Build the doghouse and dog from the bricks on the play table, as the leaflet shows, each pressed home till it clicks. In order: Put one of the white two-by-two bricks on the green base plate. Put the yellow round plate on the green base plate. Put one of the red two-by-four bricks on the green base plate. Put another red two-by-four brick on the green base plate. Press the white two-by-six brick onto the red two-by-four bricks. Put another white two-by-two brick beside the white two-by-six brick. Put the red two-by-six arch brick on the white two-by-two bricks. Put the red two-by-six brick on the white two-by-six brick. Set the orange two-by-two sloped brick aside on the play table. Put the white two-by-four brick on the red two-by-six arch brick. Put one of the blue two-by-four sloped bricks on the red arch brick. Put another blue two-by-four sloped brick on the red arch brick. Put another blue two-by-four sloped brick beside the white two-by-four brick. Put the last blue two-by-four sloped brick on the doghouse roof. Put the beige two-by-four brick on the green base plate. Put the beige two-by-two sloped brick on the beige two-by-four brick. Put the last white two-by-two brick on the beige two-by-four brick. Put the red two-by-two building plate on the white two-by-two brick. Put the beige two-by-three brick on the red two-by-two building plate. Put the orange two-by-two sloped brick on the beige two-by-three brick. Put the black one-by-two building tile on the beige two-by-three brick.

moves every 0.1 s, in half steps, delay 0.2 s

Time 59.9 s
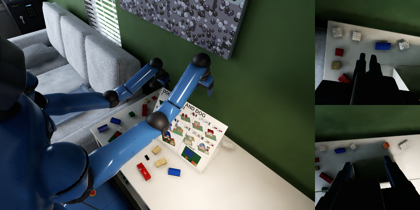C546 R558670440523594525573500432073e498657376 L512710492528594519564497423012e434682438

R501532498e500536500 L500532500e502534501
R501538498e500540500 L498536499e500538500
R500536500e500538500 L500536500e500538500
R498538499e499540502 L500538500e500538500
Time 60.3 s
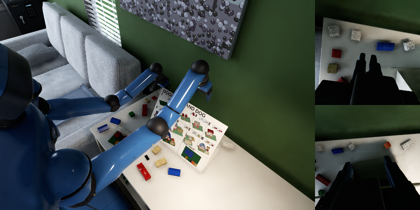C546 R558677440523594525573500432073e498665376 L512717492528594519564497423012e434690438

R498536499e500538500 L500536500e500538500
R500536500e500536500 L498536499e500538500
R500530500e500532500 L498530499e502534501
R500520500e501524503 L500520500e503528502
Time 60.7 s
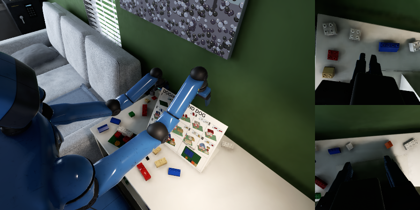C546 R558686440523594525573500432073e498673376 L512726492528594519564497423012e434699438

L500508500
R498500499
hold
hold
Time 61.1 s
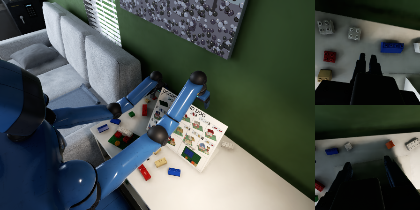C546 R558689440523594525573500432073e498676376 L512729492528594519564497423012e434702439

hold
L505502519503500499535
L511502541506500497500
L513502558507498495500
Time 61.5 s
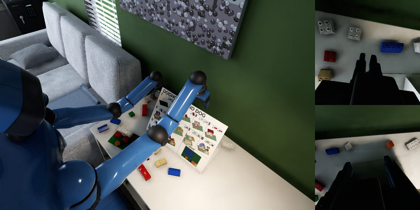C546 R558689440523594525573500432073e498676376 L512729493528594519564497423012e434701439

L513506565510498494500
L510510554509500496500
L507514536506500497500
L505508519
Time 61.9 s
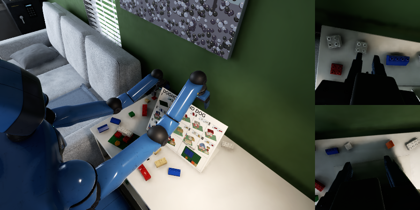C546 R558689440523594525573500432073e498676376 L515731505531592525564500423040e435693444

hold
hold
hold
hold
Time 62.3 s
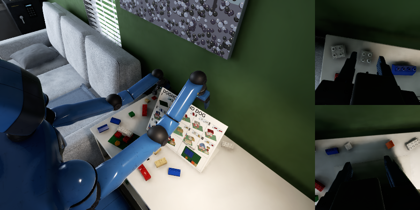C546 R558689440523594525573500432073e498676376 L516732509532591527564500423047e435691445

hold
L500520500500498500500
L500538500
L500542500498498499500
L500534500499498497460
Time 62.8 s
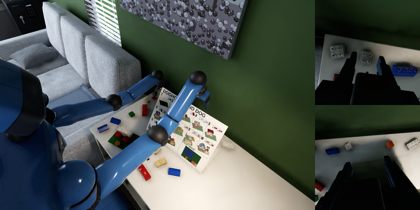C546 R558689440523594525573500432073e498676376 L516737509532591527565500424047e435692444

L500520500501500498460
L500508500500500500460
hold
hold
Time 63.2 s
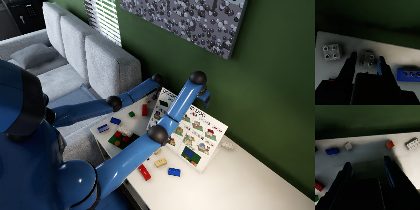C546 R558689440523594525573500432073e498676376 L516742509532591527566499424039e434693444

L498498499500500500468
hold
L500500500
hold
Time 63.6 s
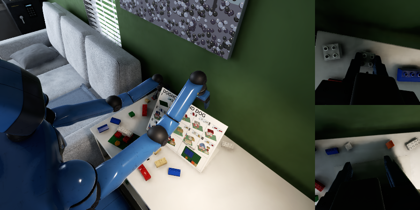C546 R558689440523594525573500432073e498676376 L516742509532591527566499425030e434694444

hold
R500498500
R500492500e500494500 L500492500e500494500
R500480500e500482500 L498480499e500482500
R498468499e500470500 L498466499e500468500
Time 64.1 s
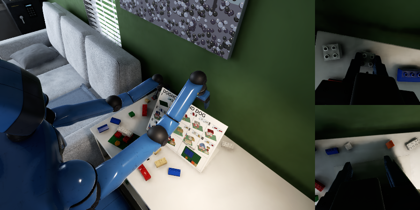C546 R558689440523594525573500432073e498675376 L516742509532591527566499425030e434693444

R498458499e500460500 L498456499e500460500
R498450499e500452500 L500448500e500458500
R500452500e500456500 L500454500e500462500
R500460500e500462500 L500462500e500464500
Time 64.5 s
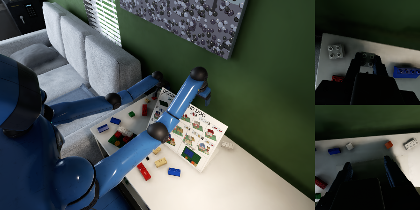C546 R558679440523594525573500432073e498667376 L516732509532591527566499425030e434685444

R500464500e500466500 L500466500e500466500
R500468500e500470500 L500468500e500468500
R499472497e500474500 L498472499e499470497
R499466497e500468500 L498466499e499466497
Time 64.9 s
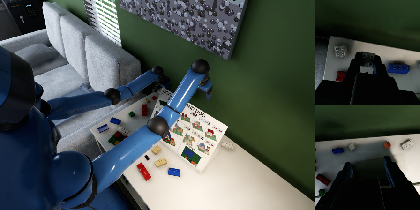C546 R558672440523594525573500432073e498659376 L517725509532591527566499425030e435677444

R500460500e500462500 L500460500e501462498
R500464500e500464500 L501462498e500464500
R498466499e500466500 L499466497e501468498
R500464500e500466500 L498466499e498466499
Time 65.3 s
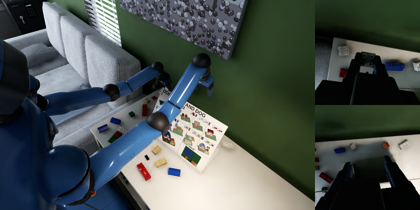C546 R558664440523594525573500432073e498651376 L516716509532591527566499425030e435669444

R500462500e500462500 L500462500e500462500
R498464499e500466500 L500464500e500462500
R498464499e500466500 L500464500e500464500
R500470500e500470500 L498470499e498468499
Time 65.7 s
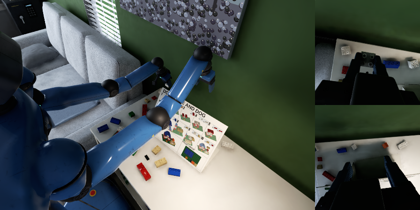C546 R558656440523594525573500432073e498643376 L517709509532591527566499425030e434661444

R500482500e498480499 L500482500e498472499
L500494500e500486500
hold
hold
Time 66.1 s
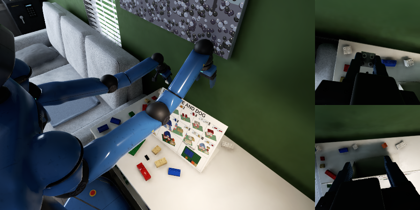C546 R558651440523594525573500432073e498638376 L516704509532591527566499425030e434656444

hold
hold
L485498482
L467502465500496500500
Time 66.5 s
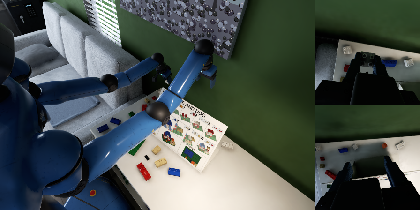C546 R558652440523594525573500432073e498638376 L516704509532591527566499425030e434656444

L453508450500494500500
L443508438500494500500
L435510428499492502500
L429510423499492502500
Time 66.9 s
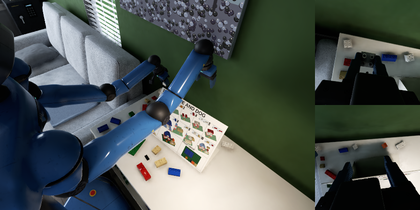C546 R558652440523594525573500432073e498638376 L509705501532590528568499426030e427677437

L427510419499492502500
L425512418499490502500
L425512418499490502500
L425512418499492502500
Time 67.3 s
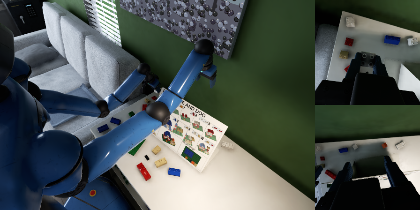C546 R558651440523594525573500432073e498638376 L491707481530590531573499432030e416695425

L426510421499492502500
L427510419500492500500
L427510419503490495500
L428510417503492490500
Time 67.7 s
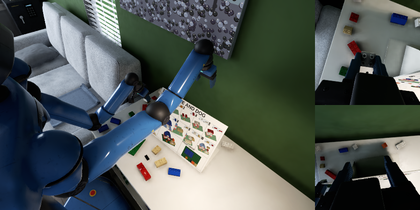C546 R558651440523594525573500432073e498638376 L477709466528590532576499435030e404707413

L428508420504492489500
L428510420504492489500
L428510420501494489500
L428512420500494491500
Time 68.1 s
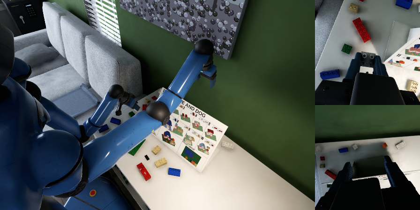C546 R558651440523594525573500432073e498638376 L459711446534586538581494441030e386715400

L428524420498492496500
L429538423495492504500
L442556437494492510500
L457574455493494512500
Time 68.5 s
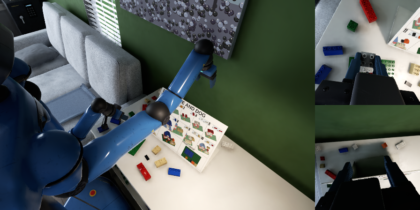C546 R558651440523594525573500432073e498638376 L445715430535585539583491445030e364718391

L473572475495496513500
L487556490497498514500
L497532498497498510500
L498512499
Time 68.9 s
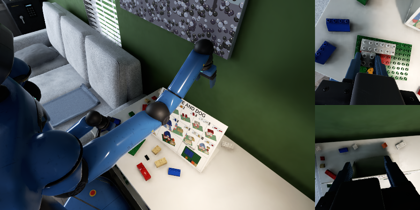C546 R558651440523594525573500432073e498638376 L436731422524590537586498449030e354717389

L498502499499500502500
hold
L500498500
L503500502
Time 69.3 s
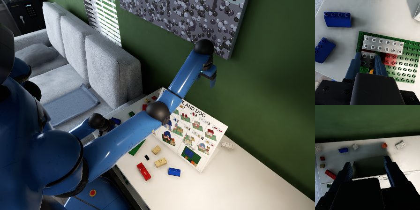C546 R558651440523594525573500432073e498638376 L436733422522591536586500449030e354717389

L504504505
L503504506
L502502504
L502502501
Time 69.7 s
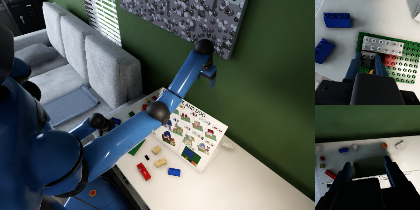C546 R558651440523594525573500432073e498638376 L437733423522591536586500449030e355717389

L500506500
L500508500
L500510500
L500510500
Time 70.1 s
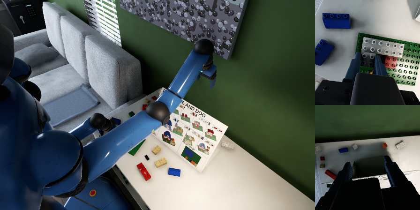C546 R558651440523594525573500432073e498638376 L437734423522591536586500449030e354717389

L498514499
hold
hold
hold
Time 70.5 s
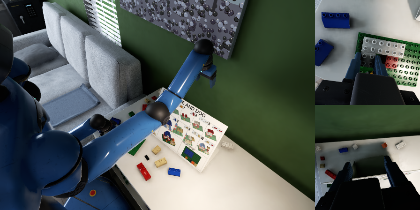C546 R558651440523594525573500432073e498638376 L437735423523590537586499449030e353717389

L500506500
L500502500499500502511
hold
hold
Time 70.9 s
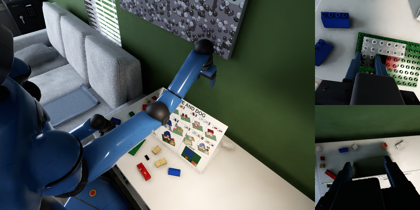C546 R558651440523594525573500432073e498638376 L437735423522590537586499449030e354717389

hold
R500500496 L500494500
R511506476496490495500 L500472500501500498500
R524514454492476491500 L505450507500502496500
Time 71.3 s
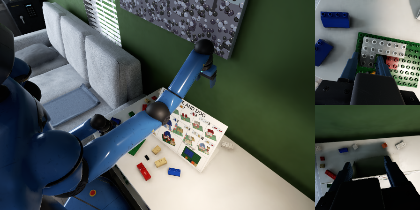C546 R558651440523594525573500432073e498639376 L437735423522591536586500449041e354717389

R539520428489464487500 L527434529502504492500
R549526410488456481500 L547430555503508490500
R554530402486452476500 L561434571505510491500
R555532400484450472500 L565440579507510492500
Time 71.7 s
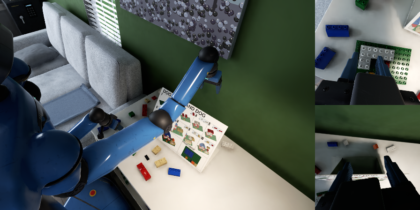C546 R567656422528593525589484458073e503649369 L444720432530588537583495445041e365718391

R554530397480450475500 L566444582506510494500
R552530396478452478500 L565446583506510494500
R551530398473452482500 L565446583506510497500
R552530396471450486500 L566446582505508499500
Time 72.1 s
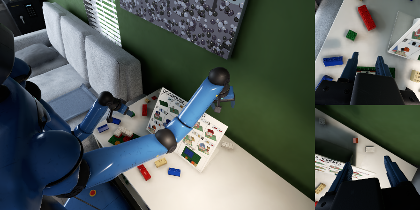C546 R578662402535591523594466492073e507662356 L458709448536586537579494439041e386715401

R550532397470450492500 L566446582503508502500
R548536401470452497500 L566446582501508505500
R540536414473460499500 L564448581499508506500
R532536433480468498500 L563448580499510506500
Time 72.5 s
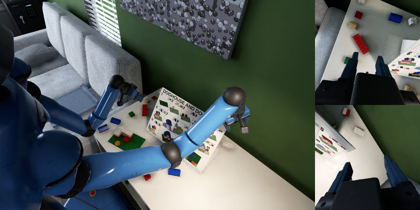C546 R589670379534593516586463535073e512665344 L473697466536586537575496434041e405706416

R521536455487478499500 L563448580496510507500
R511534472492486498500 L563450580493508512500
R505522487 L563450580492508514500
L562452577490510513500
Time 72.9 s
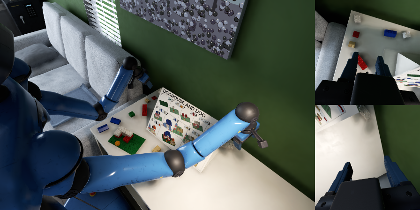C546 R594679368532594512577467555073e513667338 L488685487531590530570500428041e421688432

L556460571491510511500
L552472562493508508500
L540494546496506502500
L527512529
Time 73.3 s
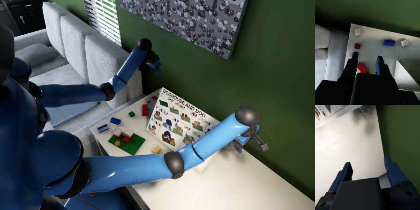C546 R595679368532594512577467555073e513668338 L501677502526594522565500424041e431663444

L514514512
hold
hold
hold
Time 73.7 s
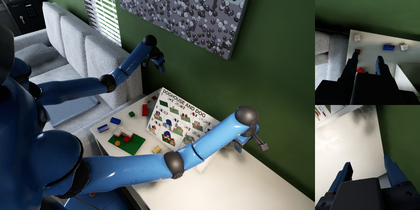C546 R595679368532594512577467555073e513668338 L503679505526594522564500423041e432658446

L500500500
hold
R500502500 L500502500
R500510500e500510500 L498510499e500510500
R498520499e500522500 L498520499e500520500
